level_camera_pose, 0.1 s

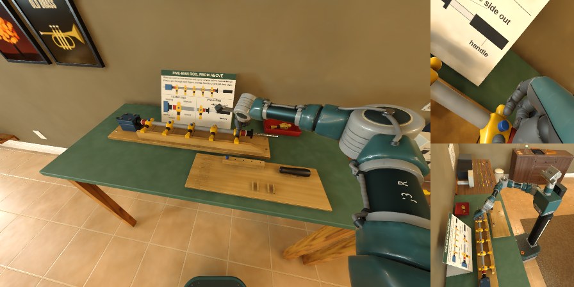R 112 454 554, 0 100 0, 18 0 98, 15, tips 17 26 106, 17 68 108, 6 44 68, -10 41 61, -22 40 54. Base. Head 0 44. Camera 528, 0 70 72, 100 0 0
R528613389500600500518500598015t500500500i500500500m500500500r500500500l500500500 B500500500 E500500

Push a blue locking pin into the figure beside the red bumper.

R528612388500600500518500598013t500501501i500498500m500500505r500500501l501499503
